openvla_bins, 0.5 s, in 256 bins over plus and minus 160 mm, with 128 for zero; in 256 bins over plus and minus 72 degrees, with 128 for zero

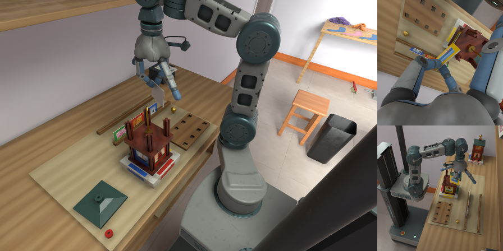R -115 -144 667, -8 72 69, -77 39 -50, 0, tips 0 -9 156, 129 0 133, 0 8 156, -126 0 136. Base. Camera 655, 8 -72 -68

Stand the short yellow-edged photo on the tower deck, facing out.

128 153 83 130 108 110 0 128 128 128 128 128 128 128 128 128 128 128 128 128 128 128
